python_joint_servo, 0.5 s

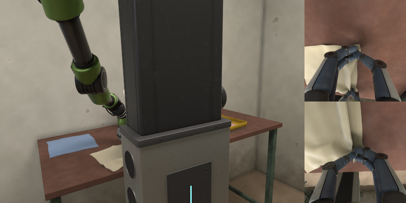R joints -8 -12 94 42 -81 88, 365 -104 16, 0 3 -100, 6 -100 -3, 0, tips 0 -6 143, 12 6 144, -12 6 145. L joints -28 31 39 38 -55 104, 558 -93 17, 0 6 -100, 6 -100 -6, 0, tips 0 3 142, 12 -4 144, -12 -4 145. Torso joints 804. Base. Camera -563 274 474, 88 -43 -20, -44 -90 -4
right.servo_j([-0.137, -0.215, 1.648, 0.739, -1.419, 1.533])
right.gripper.move(0.000)
right.move_thumb(0.000, -0.006, 0.143)
right.move_index(0.012, 0.006, 0.144)
right.move_middle(-0.012, 0.006, 0.145)
left.servo_j([-0.495, 0.545, 0.685, 0.663, -0.963, 1.812])
left.gripper.move(0.000)
left.move_thumb(0.000, 0.003, 0.142)
left.move_index(0.012, -0.004, 0.144)
left.move_middle(-0.012, -0.004, 0.145)
torso.move(0.804)
base.move(0.000, 0.000, 0.000)

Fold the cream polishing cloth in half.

right.servo_j([-0.105, -0.217, 1.648, 0.738, -1.438, 1.508])
right.gripper.move(0.022)
right.move_thumb(0.000, -0.020, 0.146)
right.move_index(0.012, 0.019, 0.147)
right.move_middle(-0.012, 0.020, 0.147)
left.servo_j([-0.507, 0.580, 0.625, 0.671, -0.944, 1.809])
left.gripper.move(0.016)
left.move_thumb(0.000, 0.017, 0.146)
left.move_index(0.012, -0.016, 0.147)
left.move_middle(-0.012, -0.016, 0.147)
